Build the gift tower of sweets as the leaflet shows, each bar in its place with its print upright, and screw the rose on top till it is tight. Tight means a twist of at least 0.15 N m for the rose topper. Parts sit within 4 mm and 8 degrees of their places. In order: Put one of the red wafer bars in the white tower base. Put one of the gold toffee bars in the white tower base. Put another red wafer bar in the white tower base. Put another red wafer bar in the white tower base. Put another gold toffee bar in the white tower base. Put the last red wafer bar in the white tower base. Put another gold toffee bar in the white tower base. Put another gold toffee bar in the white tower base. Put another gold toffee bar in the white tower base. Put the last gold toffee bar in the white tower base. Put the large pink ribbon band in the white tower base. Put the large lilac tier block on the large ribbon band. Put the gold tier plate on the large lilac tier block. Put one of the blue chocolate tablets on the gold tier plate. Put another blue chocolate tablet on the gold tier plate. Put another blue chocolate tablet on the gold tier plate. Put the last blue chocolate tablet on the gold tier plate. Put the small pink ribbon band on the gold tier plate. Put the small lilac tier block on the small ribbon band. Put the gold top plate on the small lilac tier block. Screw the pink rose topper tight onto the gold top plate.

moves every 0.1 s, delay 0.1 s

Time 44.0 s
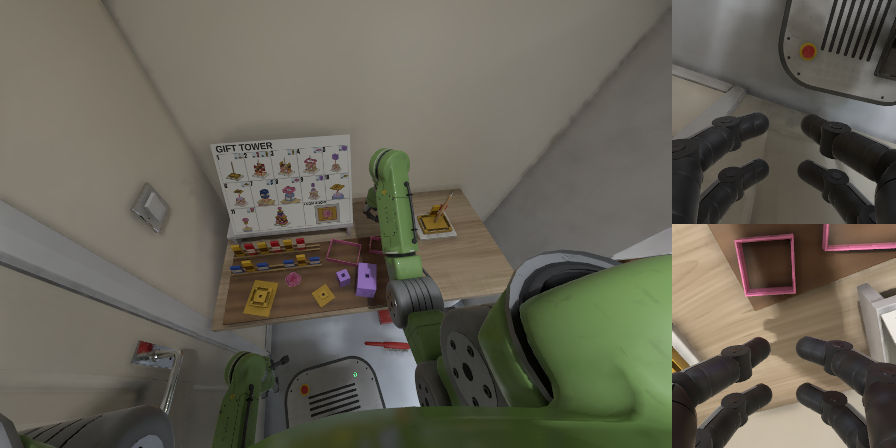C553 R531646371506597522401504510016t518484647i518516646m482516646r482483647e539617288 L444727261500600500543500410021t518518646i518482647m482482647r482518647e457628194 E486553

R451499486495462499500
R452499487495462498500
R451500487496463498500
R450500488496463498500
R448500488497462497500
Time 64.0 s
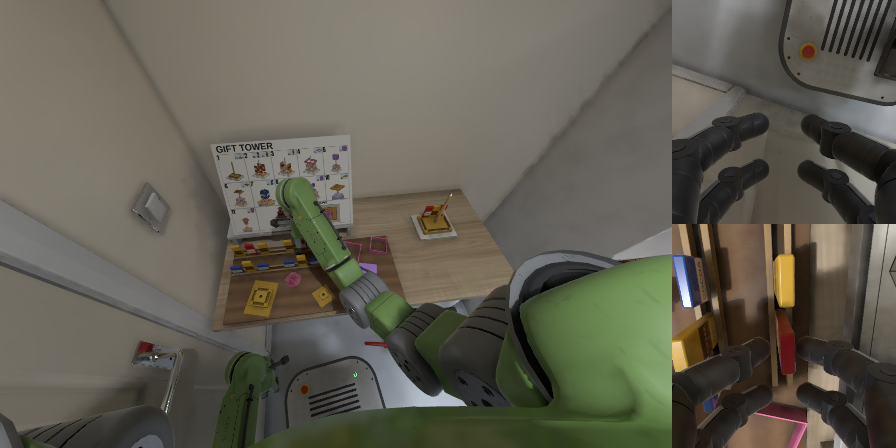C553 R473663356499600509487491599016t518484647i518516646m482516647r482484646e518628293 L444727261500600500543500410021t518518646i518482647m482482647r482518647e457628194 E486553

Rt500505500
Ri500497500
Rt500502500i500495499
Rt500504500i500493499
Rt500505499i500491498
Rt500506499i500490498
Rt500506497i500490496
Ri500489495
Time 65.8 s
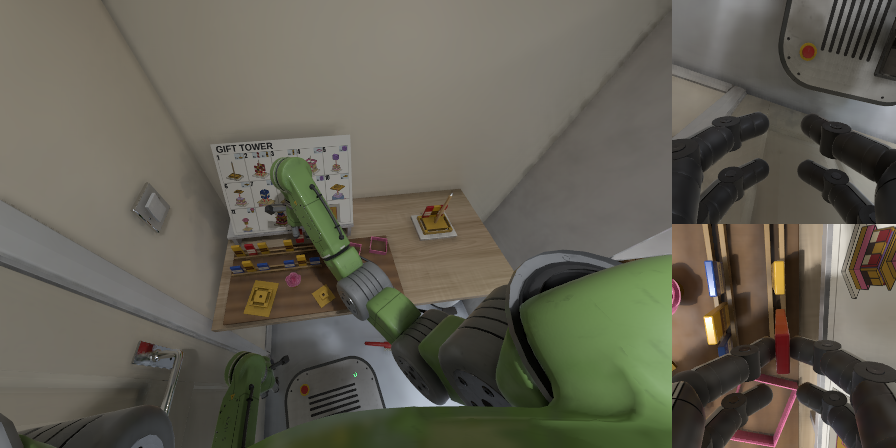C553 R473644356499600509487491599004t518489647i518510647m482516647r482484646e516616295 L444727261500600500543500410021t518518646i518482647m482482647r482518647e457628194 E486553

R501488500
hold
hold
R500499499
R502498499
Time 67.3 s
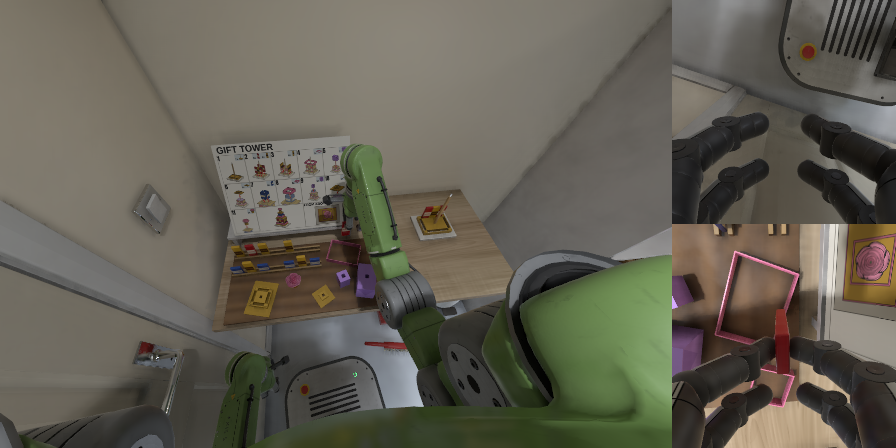C553 R519642362498600509487491599004t518489647i518510647m482516647r482484646e537613289 L444728261500600500543500410021t518518646i518482647m482482647r482518647e457629194 E486553

R555497510
R555496510
R555493511
R555492511499500499500
R554491510
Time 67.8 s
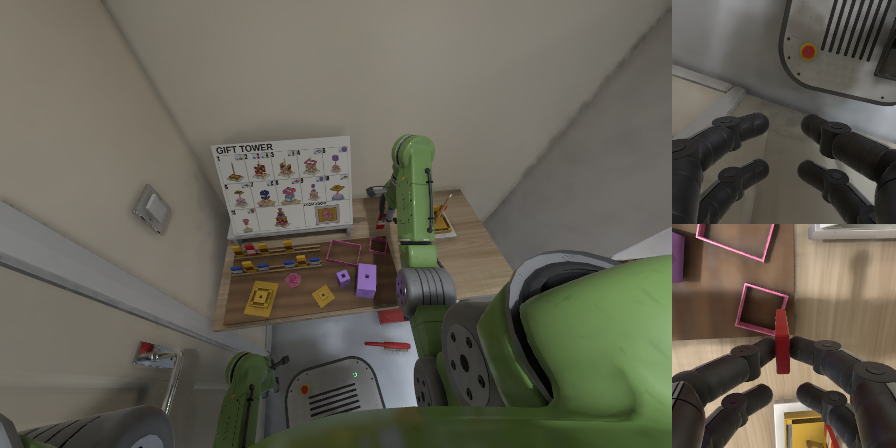C553 R545640367498600507487493599004t518489647i518510647m482516647r482484646e545611292 L444728261500600500543500410021t518518646i518482647m482482647r482518647e457629194 E486553

R554490510
R554488509500501500500
R554486509
R553485508500500499500
R553485507
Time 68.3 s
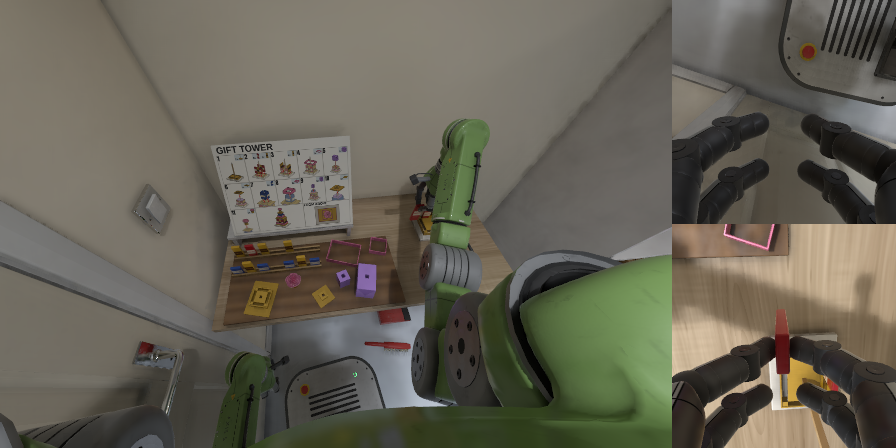C553 R578633373498600506487494599004t518489647i518510647m482516647r482484646e559601302 L444728261500600500543500410021t518518646i518482647m482482647r482518647e456629194 E486553

R553484505499500499500
R553484503
R553486500
R549493496
R535510493
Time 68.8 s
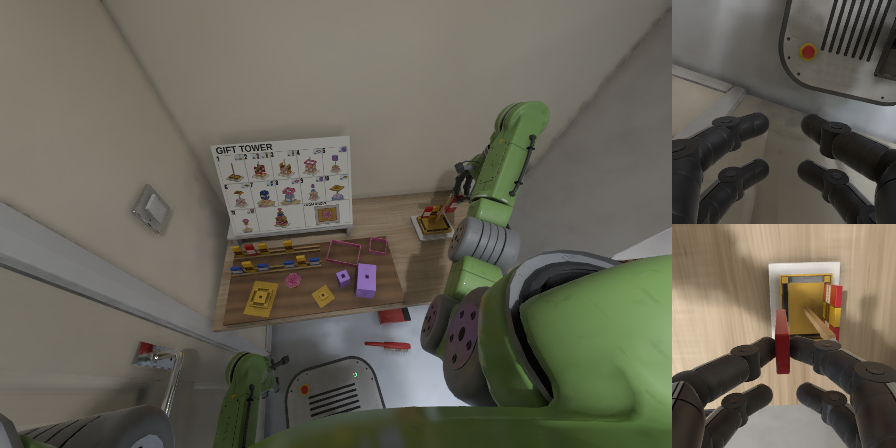C553 R604627375498600504487496599004t518489647i518510647m482516647r482484646e571593308 L444728261500600500543500410021t518518646i518482647m482482647r482518647e456629194 E486553

R519528493500500499500
R505542499
R497547507
R494543511
R496534511
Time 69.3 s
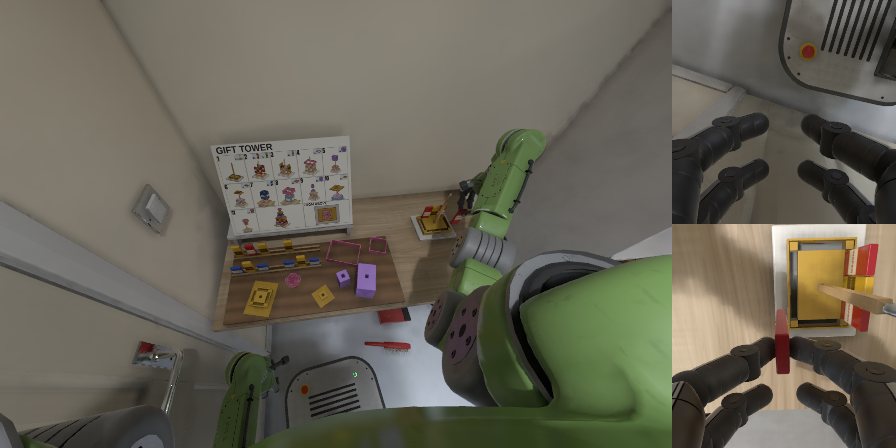C553 R611648376498600503487497599004t518489647i518510647m482516647r482484646e575605309 L444728261500600500543500410021t518518646i518482647m482482647r482518647e456629194 E486553

R497523509
R497514506
R497506503501500500500
hold
hold
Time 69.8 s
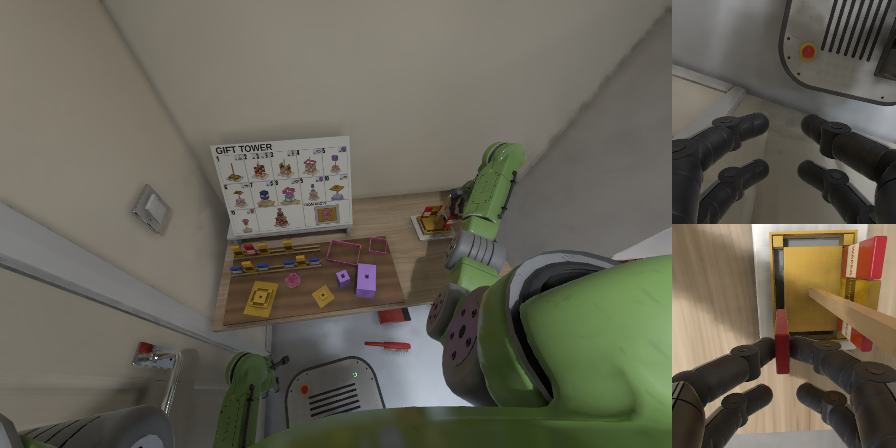C553 R610656379498600504487496599004t518489647i518510647m482516647r482484646e575608311 L444728261500600500543500410021t518518646i518482647m482482647r482518647e456629194 E486553

hold
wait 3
R498498498
hold
hold
hold
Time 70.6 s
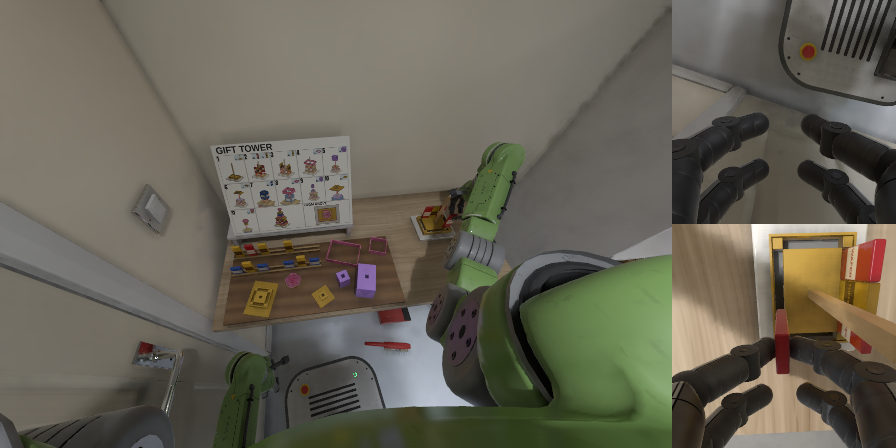C553 R610655379498600504487496599004t518489647i518510647m482516647r482484646e575609311 L444728261500600500543500410021t518518646i518482647m482482647r482518647e456629194 E486553

R499504499499501500500
R499509499
R499509498
R500507498
R501508499
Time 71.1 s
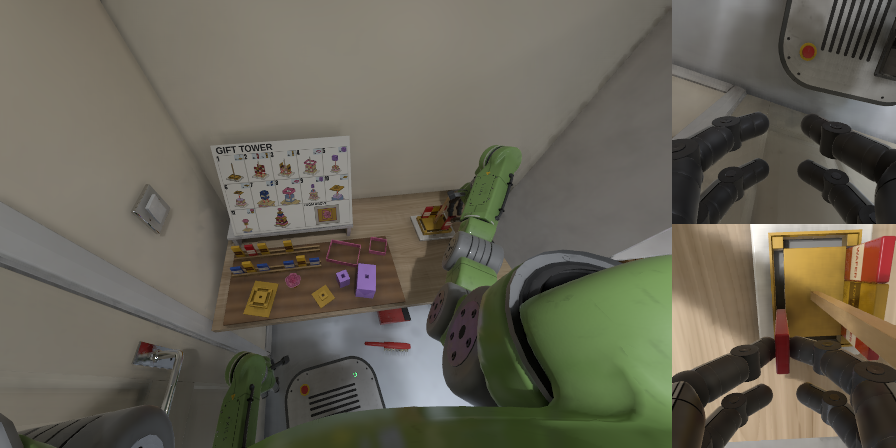C553 R610659379498600503488497599004t518489647i518510647m482516647r482484646e575610311 L444728261500600500543500410021t518518646i518482647m482482647r482518647e456629194 E486553

R501508499
R501506499
R500502499
R499500499
hold
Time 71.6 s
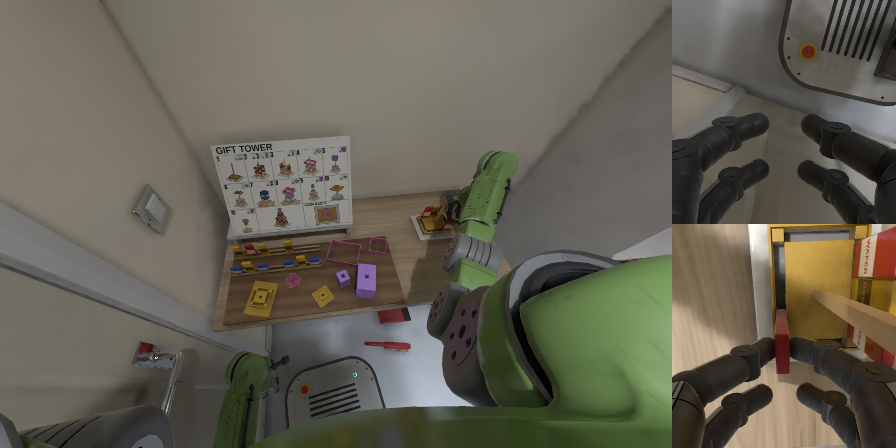C553 R611663379498600503488497599004t518489647i518510647m482516647r482484646e575611311 L444728261500600500543500410021t518518646i518482647m482482647r482518647e456629194 E486553

hold
hold
Rt500486499i500508499m500502499r500498500
Rt500490497i500507499
Rt500491496i500507499m500501500
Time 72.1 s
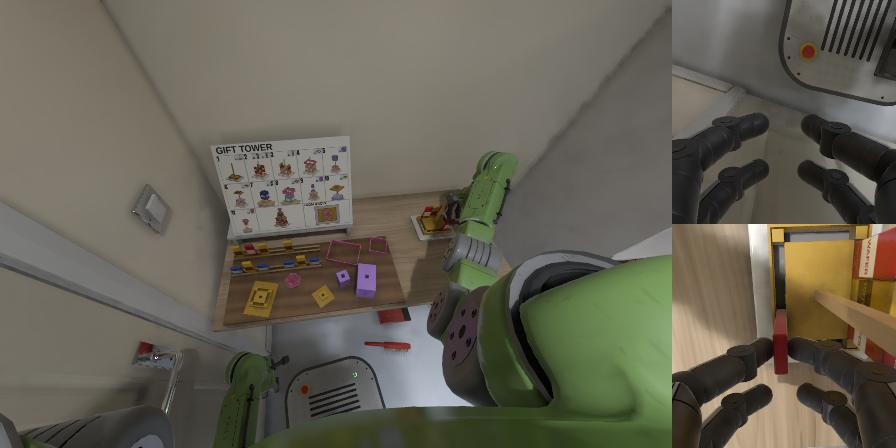C553 R610663379498600503488497599016t518481646i518513646m482517646r482482646e575611310 L444728261500600500543500410021t518518646i518482647m482482647r482518647e456629194 E486553

Rt500492499i500510500
Rt500496502i500508501
Rt500499503i500506501
hold
hold
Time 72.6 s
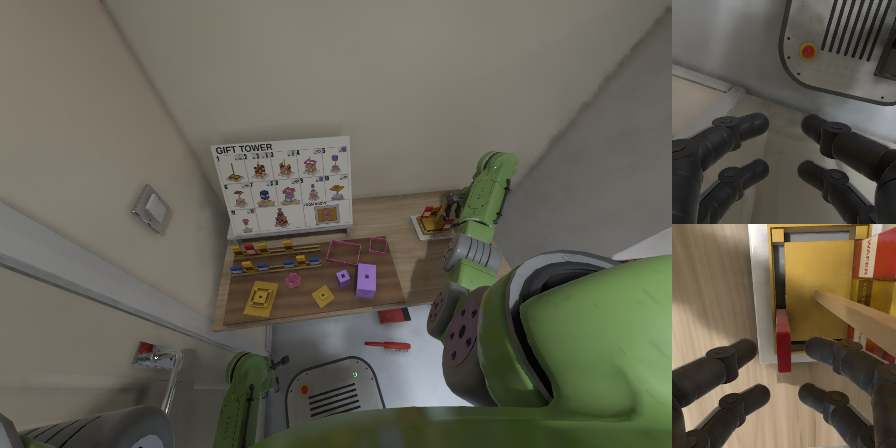C553 R610663379498600503488497599031t518476646i518522647m482518647r482482646e575611310 L444728261500600500543500410021t518518646i518482647m482482647r482518647e456629194 E486553

Rt500501500
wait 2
R499483499
R500467500
R501452503
R501445507499500500500
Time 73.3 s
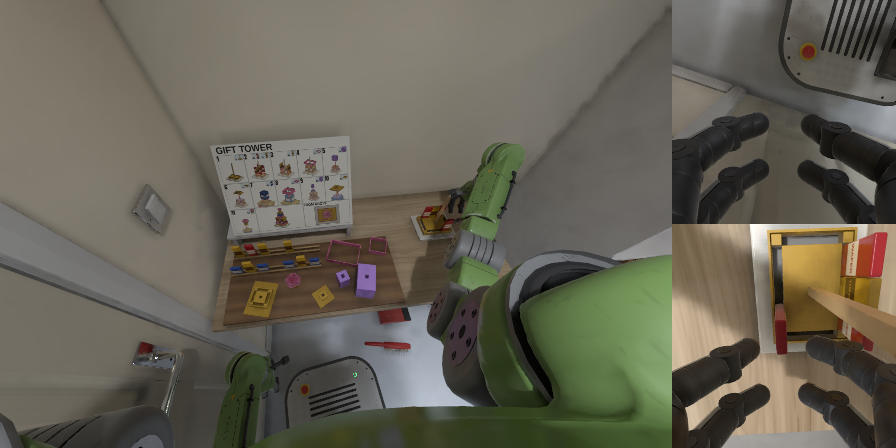C553 R611651380498600503488497599030t518477647i518523647m482518647r482482646e575606312 L444728261500600500543500410021t518518646i518482647m482482647r482518647e456629194 E486553

R497442514
R491446518
R477458517e492465514 Le500501500
R461471513500499500500e481475506 Le500502500
R448486505500496499500e472488496 Le500502500
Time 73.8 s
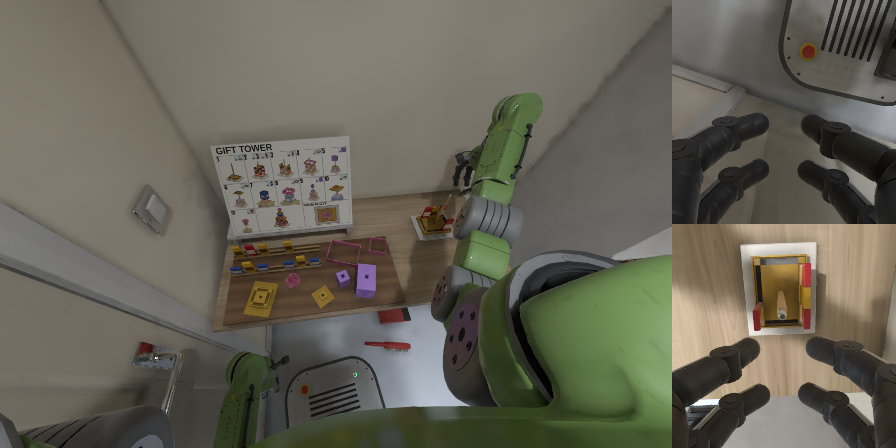C553 R601627388498600502488498599030t518477647i518523647m482518647r482482646e572588319 L444728261500600500543500410021t518518646i518482647m482482647r482518647e456630193 E486553

R441495498500491499500
R439502492500485498500
R439506489500479498500
R440509487501475498500
R440510486501471497500
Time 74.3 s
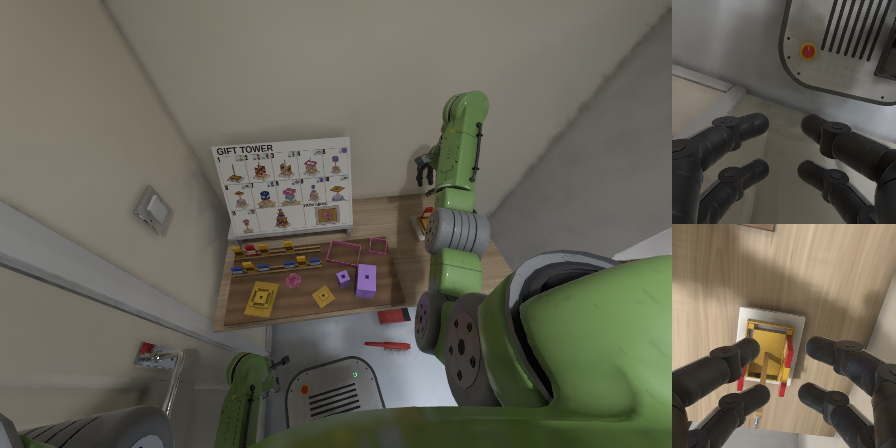C553 R570629385502600504458497591030t518477647i518523647m482518647r482482646e555593311 L444729261500600500543500410021t518518646i518482647m482482647r482518647e456630194 E486553

R441511485501469497500
R441512483501467497500
R441512482502465497500
R442512482503464498500
R443512481504462499500e482511474 Le500501500
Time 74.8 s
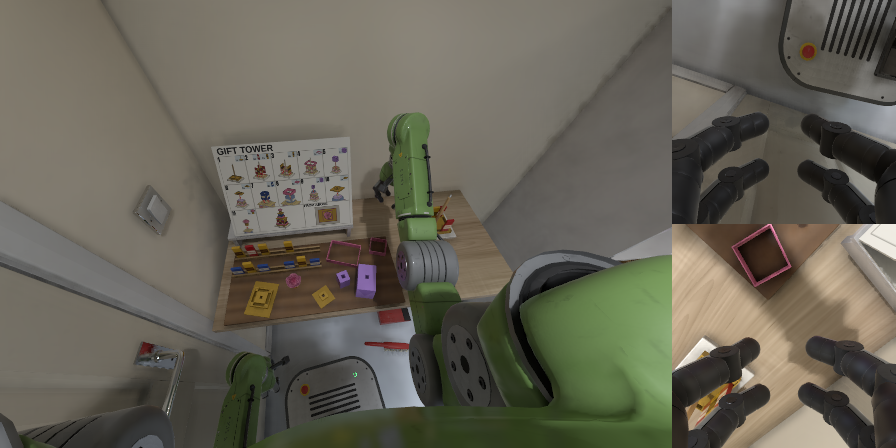C553 R538635377504599510413499548030t518477647i518523647m482518647r482482646e542601298 L444729261500600500543500410021t518518646i518482647m482482647r482518647e457630194 E486553

R444511480504462499500e485512475
R445511480504462499500
R446511480504462500500e488519482 Le500496501
R447509480505462501500e491517484
R447511479504461502500e492512484
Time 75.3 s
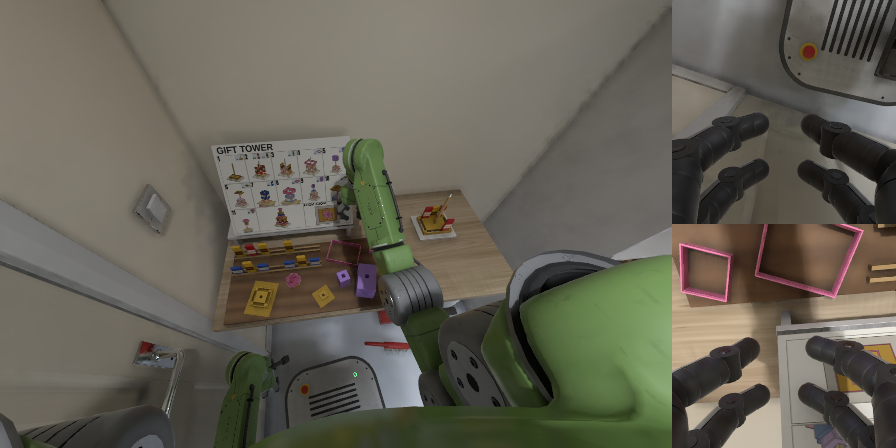C553 R508641366495598519402499478030t518477647i518523647m482518647r482482646e535608287 L444728261500600500543500410021t518518646i518482647m482482647r482518647e457630194 E486553

R446511478504462502500e492508486
R445509478504462503500
R445510478504462504500
R446509479503463504500
R445509478503465505500
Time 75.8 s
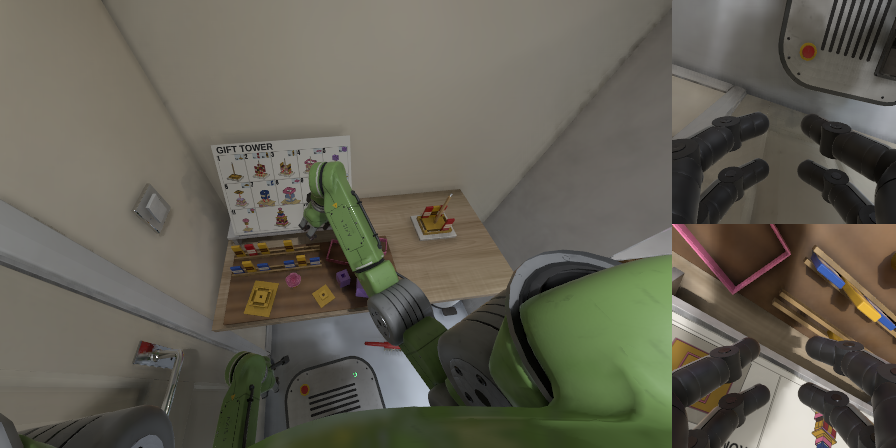C553 R478646355478596516441500420030t518477647i518523647m482518647r482482646e530611283 L444728261500600500543500410021t518518646i518482647m482482647r482518647e457629194 E486553

R445508478502467505500
R445508478501469505500
R445507477501471505500
R447507477501474504500
R450506478500477504500
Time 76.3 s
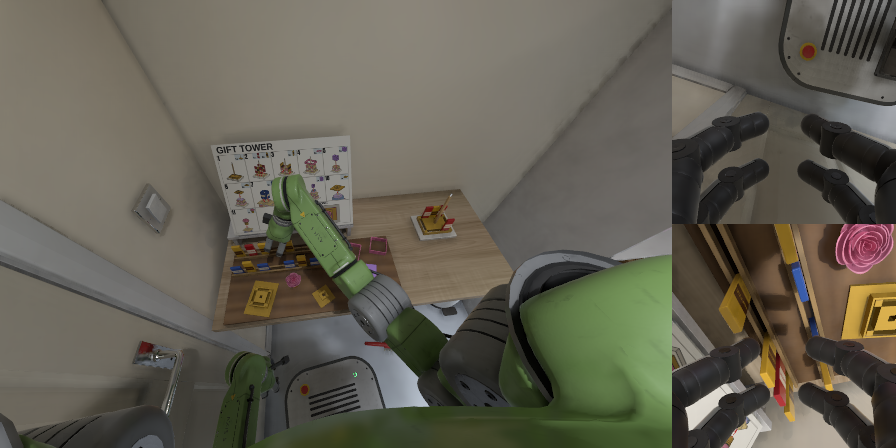C553 R448650342466594502493500400030t518477647i518523647m482518647r482482646e519612285 L444728261500600500543500410021t518518646i518482647m482482647r482518647e457629194 E486553

R458505482500483503500
R470506487500489503500e485496503
R484509492500494502500e493499501
R495511497e499502500
R501507500
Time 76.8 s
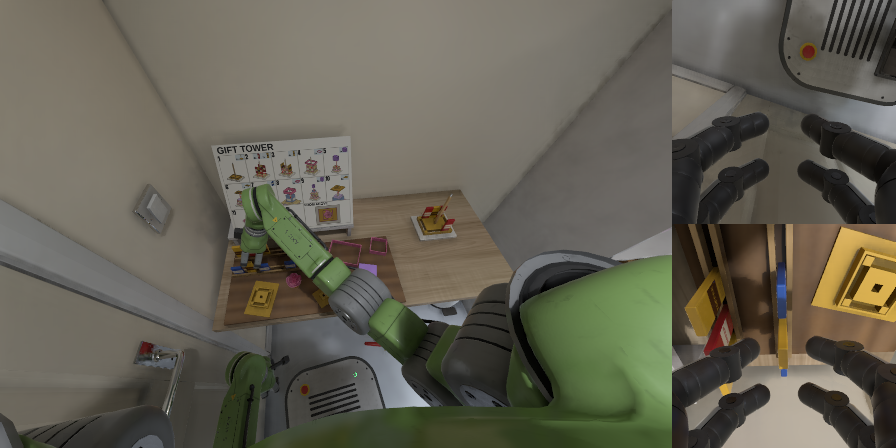C553 R433655335463593495513500401030t518477647i518523647m482518647r482482646e512611287 L444728261500600500543500410021t518518646i518482647m482482647r482518647e457630194 E486553

hold
R502500500
hold
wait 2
R502500500
hold
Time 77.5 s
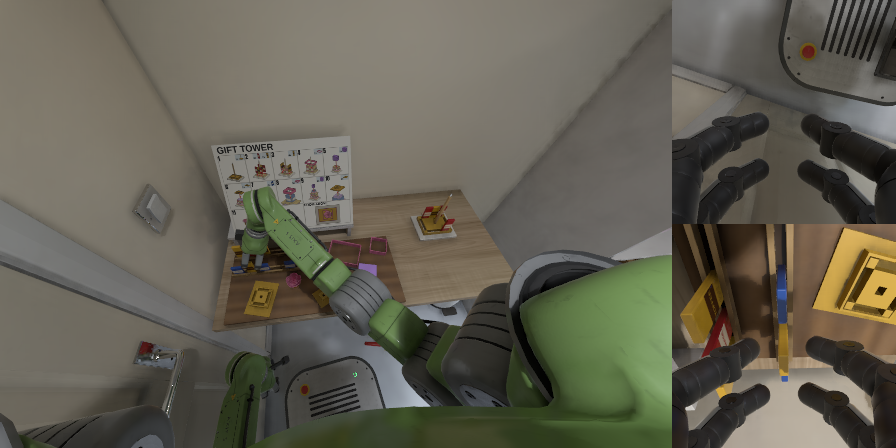C553 R433656336463593495513500401030t518477647i518523647m482518647r482482646e513611287 L444728261500600500543500410021t518518646i518482647m482482647r482518647e457630194 E486553

hold
hold
R502508499
R502516499501500500500
R502521499
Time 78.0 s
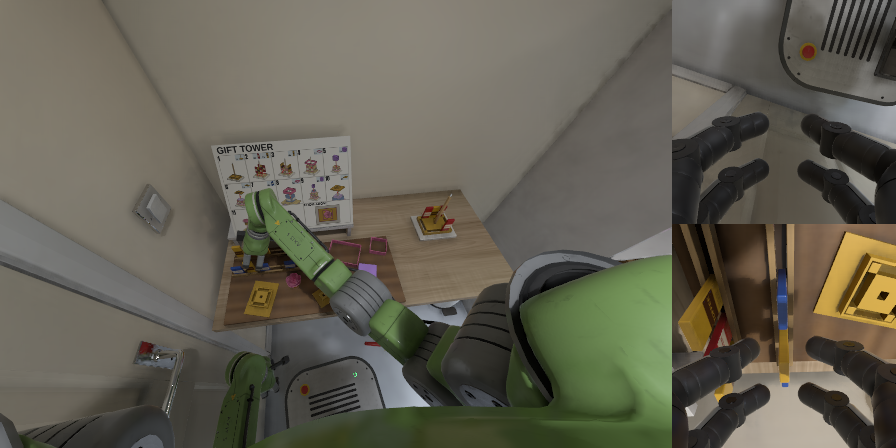C553 R434660336463593495513500401030t518477647i518523647m482518647r482482646e513613287 L444728261500600500543500410021t518518646i518482647m482482647r482518647e457630194 E486553

R501521500
R501518500
R501512499
R501507499
R501504499
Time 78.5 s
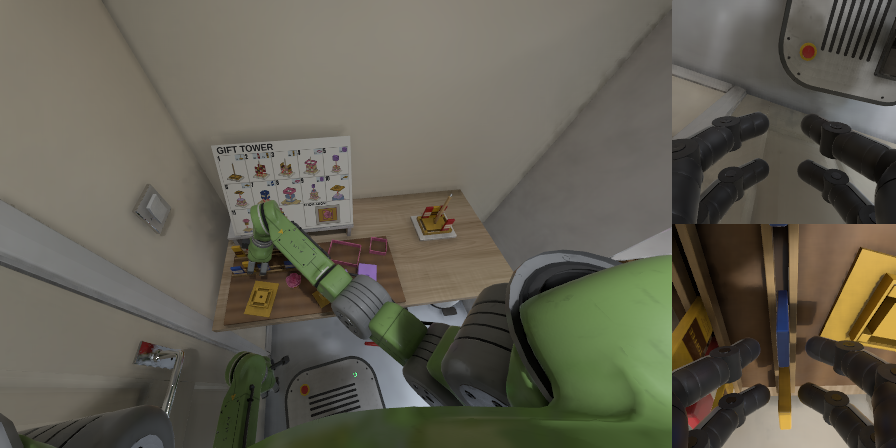C553 R434668336463593496513500401030t518477647i518523647m482518647r482482646e514616286 L444728261500600500543500410021t518518646i518482647m482482647r482518647e457630194 E486553

hold
hold
hold
Rm500492500r500509500
hold
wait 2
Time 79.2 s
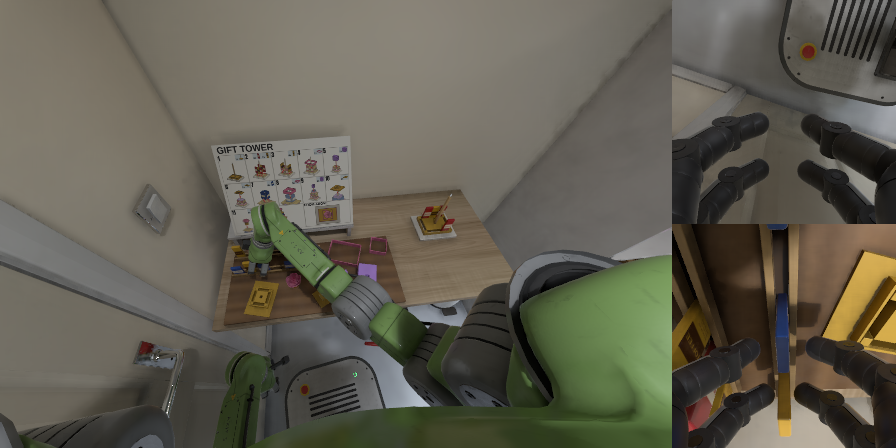C553 R434669336463593496513501401030t518477647i518523647m482512647r482488647e514616286 L444728261500600500543500410021t518518646i518482647m482482647r482518647e457630194 E486553

Rm500497499r500503500
Rm500495499r500504500
Rm500494498r500506499
Rm500492497r500507498
Rm500492496r500508497
Rm500491496r500508496
hold
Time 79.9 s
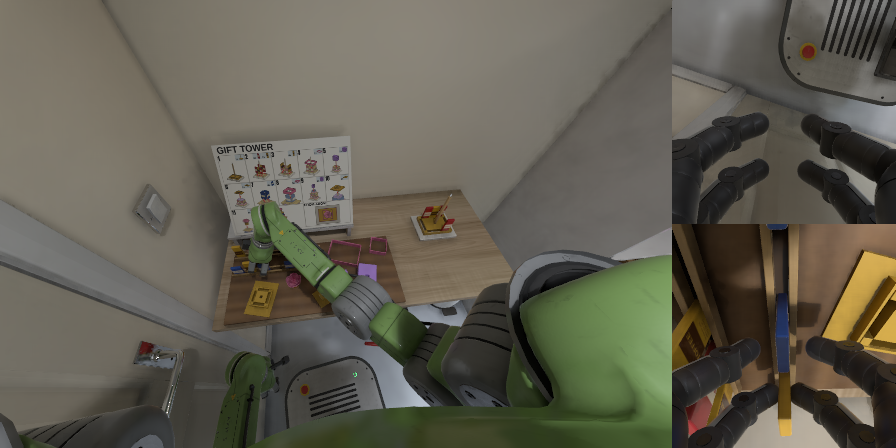C553 R434669336463593496513501401030t518477647i518523647m482510647r482490647e514616286 L444728261500600500543500410021t518518646i518482647m482482647r482518647e457630194 E486553

hold
R501495500
R501489500
R500481499
R501474499
R501465499
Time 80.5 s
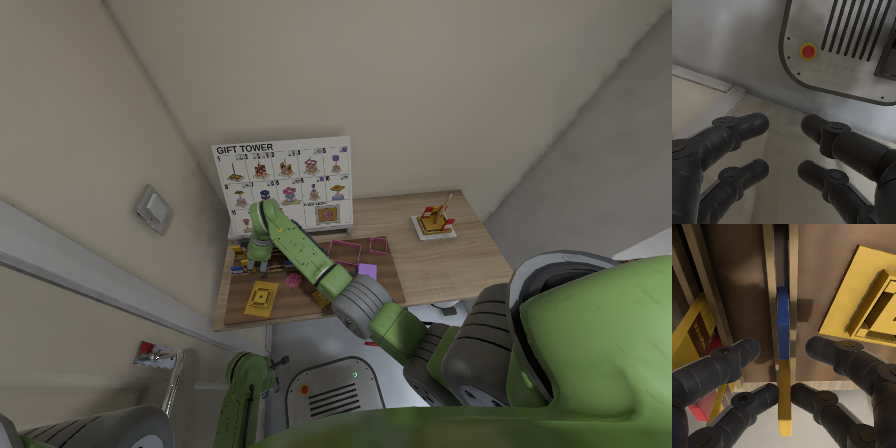C553 R434663336463593496513501401030t518477647i518523647m482510647r482490647e513614286 L444728261500600500543500410021t518518646i518482647m482482647r482518647e457630194 E486553

R501460500
R500466499
R501477499
R501489499
hold
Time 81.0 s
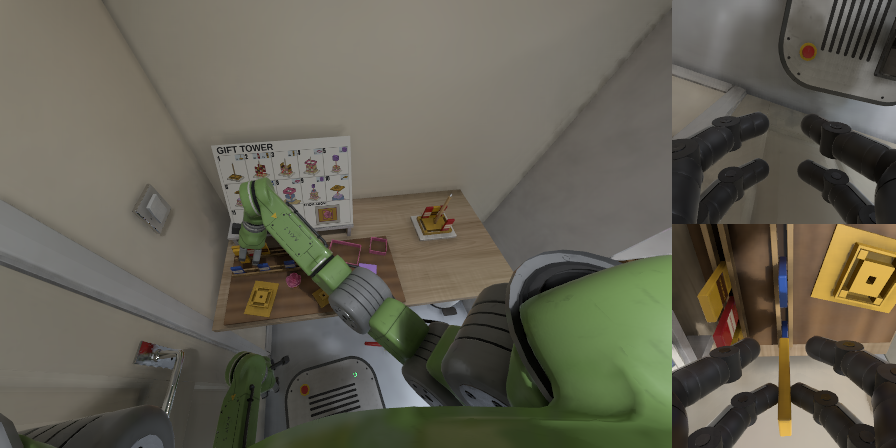C553 R434647336463593496513501401030t518477647i518523647m482510647r482490647e512608288 L444728261500600500543500410021t518518646i518482647m482482647r482518647e457630194 E486553

hold
hold
R514496499500507500500
R528494500500515501500
R535497502500518501500
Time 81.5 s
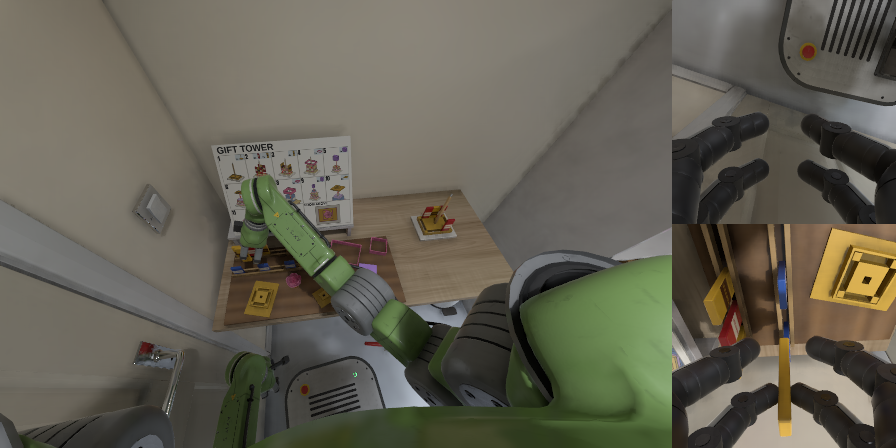C553 R440646336462593500502501400030t518477647i518523647m482510647r482490647e517610285 L445728261500600500543500410021t518518646i518482647m482482647r482518647e457630194 E486553

R537500504500519500500
R537502506500520500500
R535503507500520500500e521507486
R533504508499520499500e518505488
R532503508500520499500e516506489
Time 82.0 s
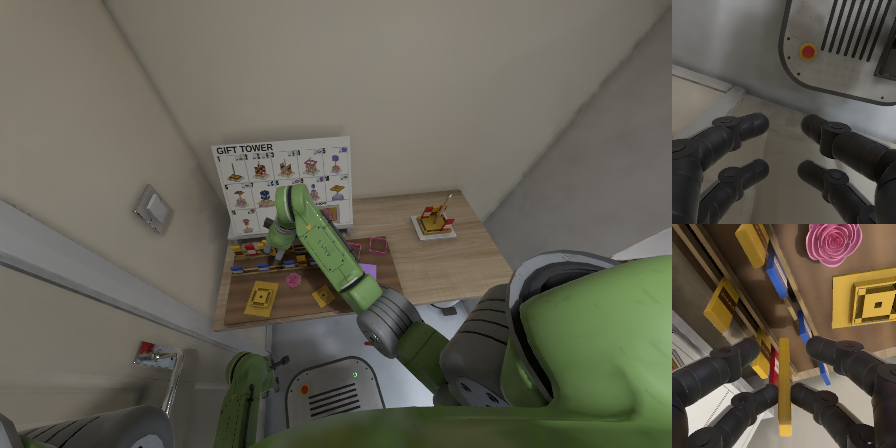C553 R456647340463592512470501405030t518477647i518523647m482510647r482490647e526615278 L444728261500600500543500410021t518518646i518482647m482482647r482518647e457630194 E486553

R532503508500519500500e515507488
R532502508500519500500e514504489
R531502508500520500500
R530503508500520500500
R529503508500519499500
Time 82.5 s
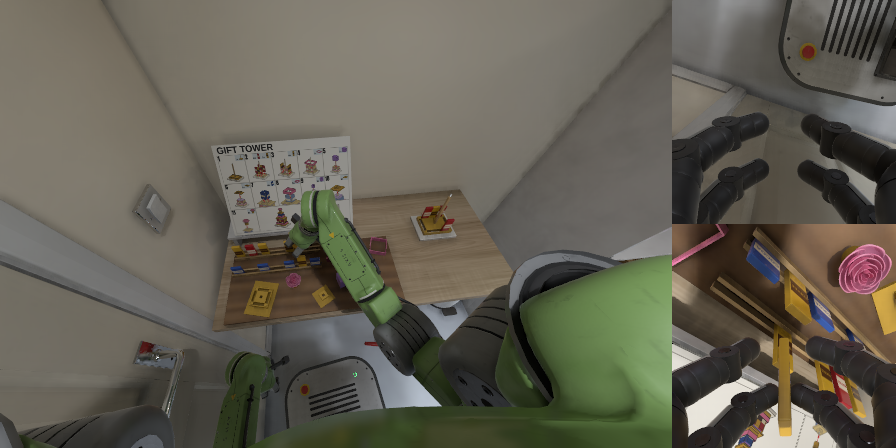C553 R475648345471592525435500424030t518477647i518523647m482510647r482490647e535619271 L444728261500600500543500410021t518518646i518482647m482482647r482518647e457630194 E486553

R528503507500519499500
R528502507500520500500
R528502508500520500500
R528502508500519499500
R528502508500519499500
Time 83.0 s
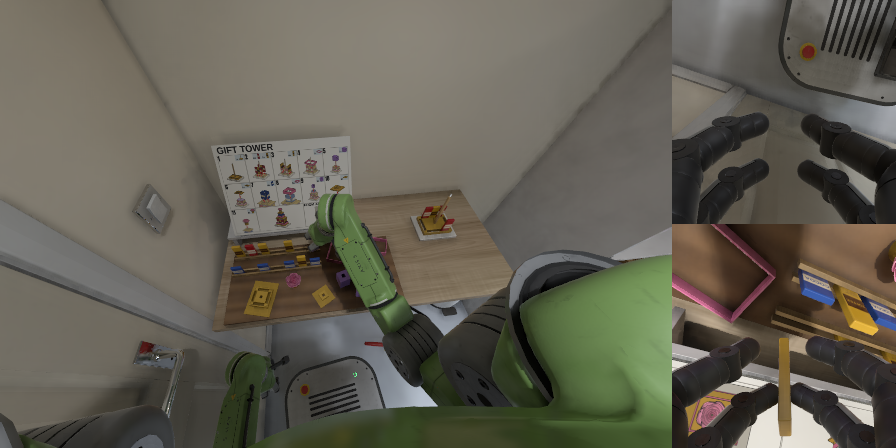C553 R490650350482592534412500453030t518477647i518523647m482510647r482490647e539620268 L444728261500600500543500410021t518518646i518482647m482482647r482518647e457630194 E486553

R527501508501519500500
R527502507501520500500
R527502507500520499500
R527502508500520499500
R527501508500519499500
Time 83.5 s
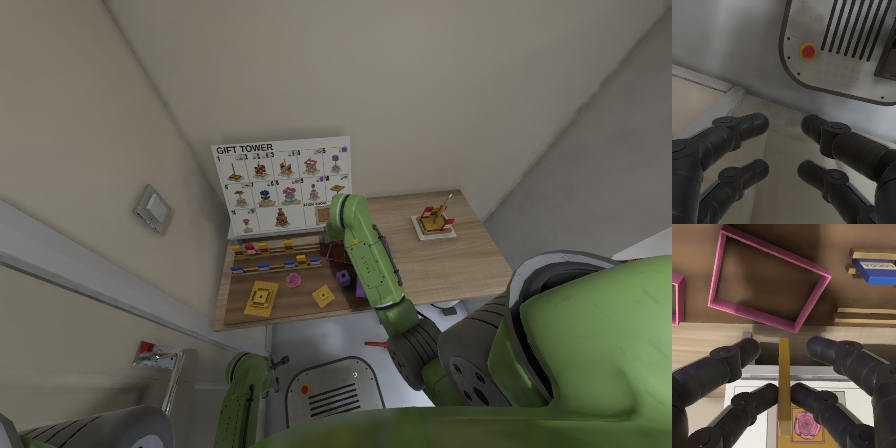C553 R504651354494592538401500484030t518477647i518523647m482510647r482490647e540622267 L444728261500600500543500410021t518518646i518482647m482482647r482518647e457630194 E486553

R527501508500519500500
R528502508501519500500e501499502
R528502507501520499500e501498503
R528502507500520499500e500499505
R527501508500519500500e500500507
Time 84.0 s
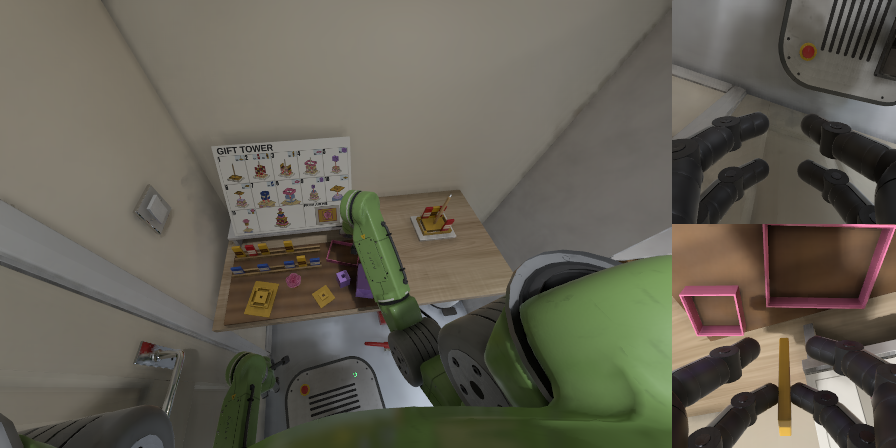C553 R521652359510592538403500524030t518477647i518523647m482510647r482490647e541622268 L444729261500600500543500410021t518518646i518482647m482482647r482518647e457630194 E486553

R528501508501519500500e500500508
R528501507500520499500e500499509
R528501507500520499500e500498511
R529501508500520499500e500498511
R530501508501519499500e501499512
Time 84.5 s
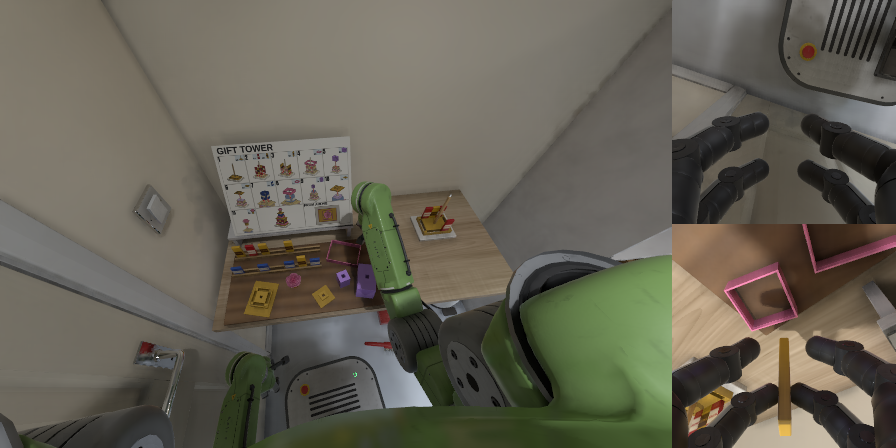C553 R537653363523592532418501558030t518477647i518523647m482510647r482490647e541621273 L444728261500600500543500410021t518518646i518482647m482482647r482518647e457630194 E486553

R530501508501519500500e502499513
R530502507500519500500e502498514
R531501507500520499500e502497516
R532501508500520499500e503497517
R533501508501519499500e505497517
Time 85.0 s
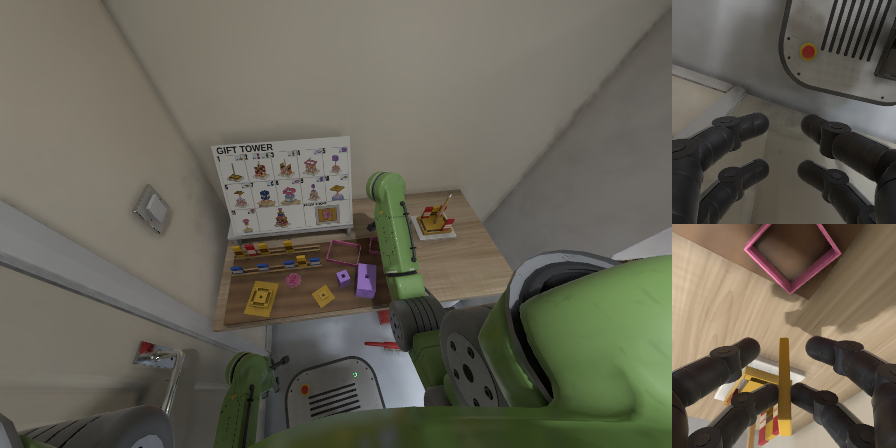C553 R554654368534592521445501583030t518477647i518523647m482510647r482490647e542620282 L444728261500600500543500410021t518518646i518482647m482482647r482518647e457630194 E486553

R534501507501519499500e506496518
R535500507500519499500e507494519
R536501507500519500500
R538501507501519500500
R543502508501515499500
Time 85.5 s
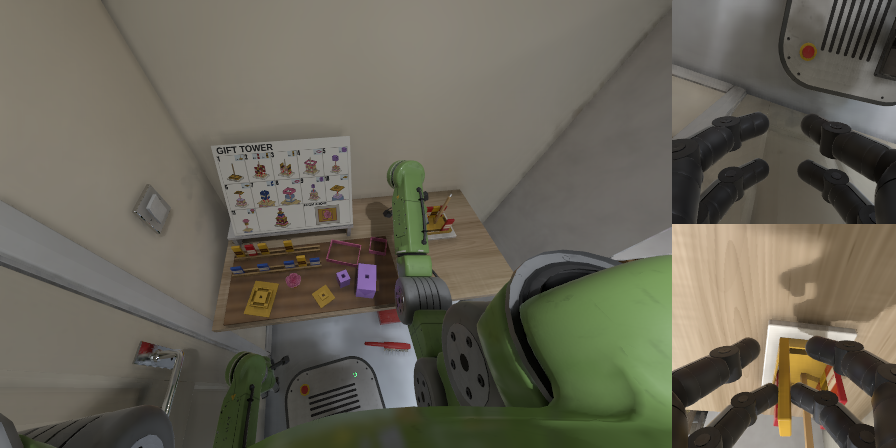C553 R573655372539592508478501598030t518477647i518523647m482510647r482490647e546617292 L444728261500600500543500410021t518518646i518482647m482482647r482518647e457630194 E486553

R546502508500511499500
R540505507
R529507506501501500500
R514510505
R503511504
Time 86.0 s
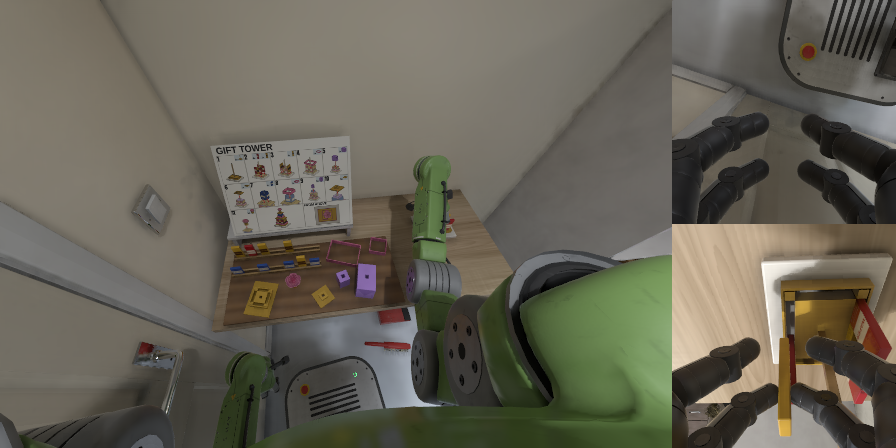C553 R591659376540592504488501599030t518477647i518523647m482510647r482490647e552617299 L444728261500600500543500410021t518518646i518482647m482482647r482518647e456630194 E486553

R499507502
hold
hold
hold
hold
hold
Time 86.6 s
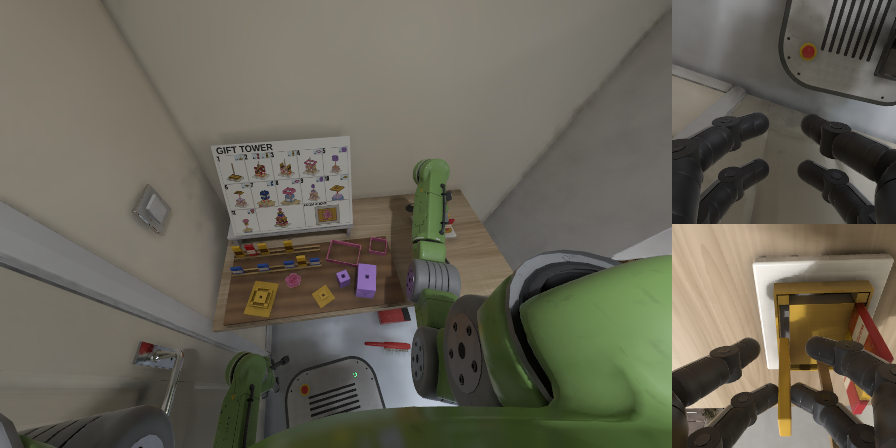C553 R591661377540591505488501599030t518477647i518523647m482510647r482490647e553618299 L444728261500600500543500410021t518518646i518482647m482482647r482518647e456630194 E486553

R499499499
R498499499
hold
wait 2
R501501499500500501500
R502502499500500503500
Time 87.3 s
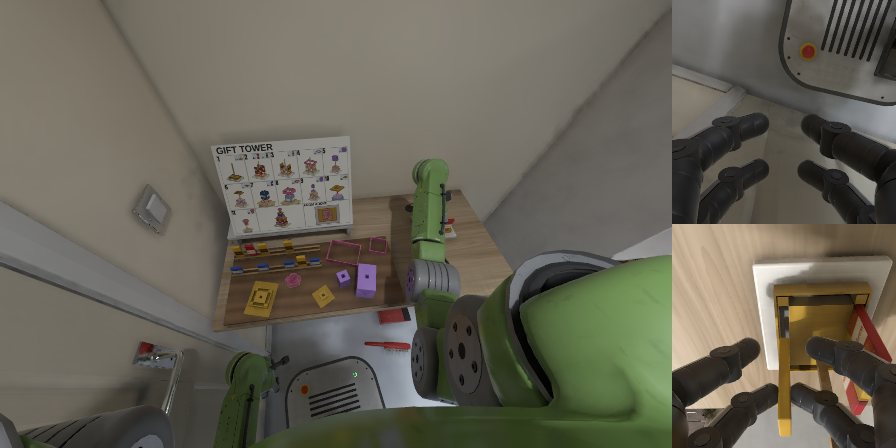C553 R591661377540592504488501599030t518477647i518523647m482510647r482490647e553618299 L444728261500600500543500410021t518518646i518482647m482482647r482518647e457630194 E486553

R502503499
R501504499
R500506499
R500507499
R501508499
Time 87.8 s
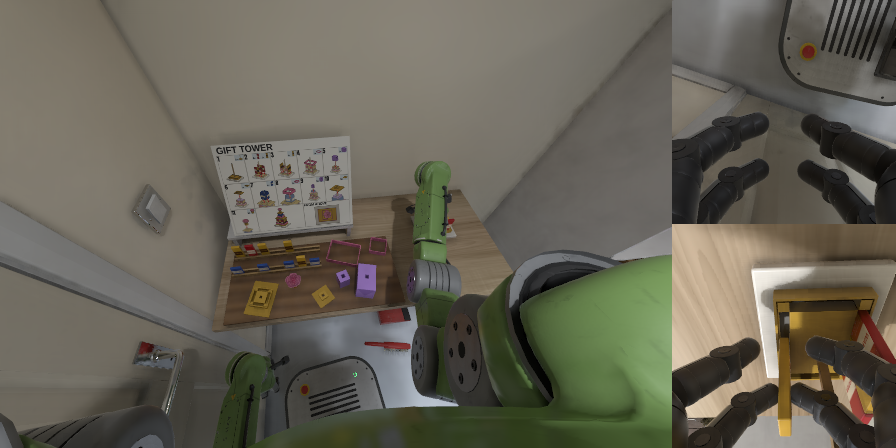C553 R592664377538592504488501599030t518477647i518523647m482510647r482490647e553618299 L444728261500600500543500410021t518518646i518482647m482482647r482518647e456630194 E486553

R502509499
R501508499500499500500
R500504499
hold
R500500498
